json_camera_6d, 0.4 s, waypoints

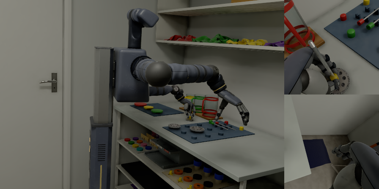R 381 110 1278, -6 98 18, 95 11 -28, 96, tips 15 -12 123, 21 106 124, 4 106 125, -13 107 122, -28 104 102. L 345 159 2150, 1 99 -15, -98 -2 -19, 8, tips 16 -36 124, 24 -58 124, 5 -59 124, -10 -42 56, -22 -41 51. Base. Camera 565, 5 -98 -19
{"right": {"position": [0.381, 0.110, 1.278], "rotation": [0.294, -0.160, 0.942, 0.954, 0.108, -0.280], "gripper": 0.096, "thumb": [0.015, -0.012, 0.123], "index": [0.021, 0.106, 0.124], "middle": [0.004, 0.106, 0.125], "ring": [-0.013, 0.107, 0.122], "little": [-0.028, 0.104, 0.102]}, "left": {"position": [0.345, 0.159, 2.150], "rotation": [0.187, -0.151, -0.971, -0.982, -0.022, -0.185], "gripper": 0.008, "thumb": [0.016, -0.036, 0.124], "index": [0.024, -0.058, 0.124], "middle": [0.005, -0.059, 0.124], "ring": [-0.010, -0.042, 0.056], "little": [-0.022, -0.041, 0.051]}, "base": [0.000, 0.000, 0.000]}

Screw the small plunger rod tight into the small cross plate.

{"right": {"position": [0.382, 0.109, 1.279], "rotation": [0.302, -0.157, 0.940, 0.951, 0.109, -0.288], "gripper": 0.096, "thumb": [0.015, -0.012, 0.123], "index": [0.021, 0.106, 0.124], "middle": [0.004, 0.106, 0.125], "ring": [-0.013, 0.107, 0.122], "little": [-0.028, 0.104, 0.102]}, "left": {"position": [0.347, 0.162, 2.150], "rotation": [-0.455, -0.213, -0.865, -0.861, -0.141, 0.488], "gripper": 0.000, "thumb": [0.017, -0.060, 0.114], "index": [0.022, -0.048, 0.120], "middle": [0.005, -0.047, 0.119], "ring": [-0.010, -0.043, 0.056], "little": [-0.021, -0.040, 0.052]}, "base": [0.000, 0.000, 0.001]}
